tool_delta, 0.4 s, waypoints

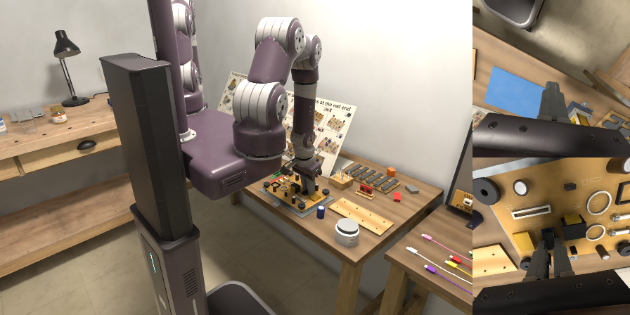R 232 641 947, 17 98 13, -60 0 80, 14. L -192 522 1269, 0 100 0, -82 0 57, 0. Base. Camera 678, -2 47 88, 100 5 0

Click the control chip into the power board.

R501500501500501500510 L500500500 B500500500
